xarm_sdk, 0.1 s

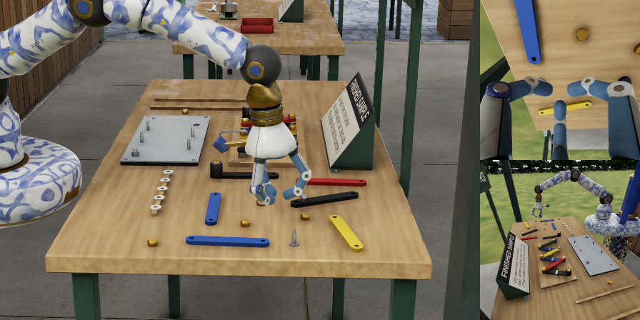R 686 -15 931, 13 3 -99, 30 95 6, 23, tips 0 -20 133, 17 10 133, -16 10 132. Base. Camera 1043 -1329 1491, -29 90 -34, 95 31 0
arm.set_servo_cartesian([685.6, -15.1, 930.6, 176.3, 6.4, 162.3])
arm.set_gripper_position(136)
arm.move_thumb(0.0, -19.7, 132.6)
arm.move_index(16.5, 9.7, 132.6)
arm.move_middle(-16.5, 9.6, 132.5)
base.move(0.0, 0.0, 0.0)

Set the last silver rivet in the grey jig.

arm.set_servo_cartesian([709.1, -38.7, 921.3, 176.2, 7.4, 161.8])
arm.set_gripper_position(137)
arm.move_thumb(0.0, -19.9, 132.6)
arm.move_index(16.7, 9.9, 132.8)
arm.move_middle(-16.8, 9.7, 132.6)
